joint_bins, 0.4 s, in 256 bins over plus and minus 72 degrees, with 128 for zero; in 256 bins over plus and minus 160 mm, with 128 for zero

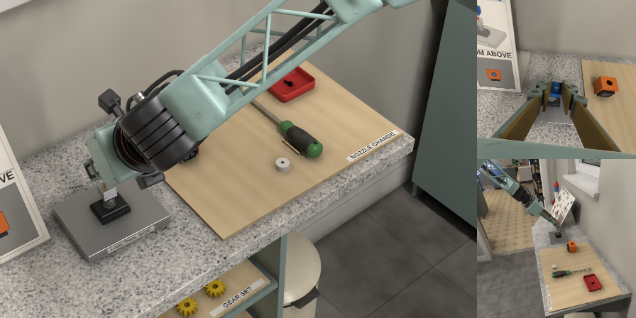R joints 38 51 83 -64 38 -74, 721 -786 136, -6 -67 -74, -100 8 1, 25. Torso joints 146. Base. Camera 1123 78 1053, -44 -56 -70, -78 62 -1

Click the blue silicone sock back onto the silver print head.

128 130 127 127 128 129 35 128 128 128 128
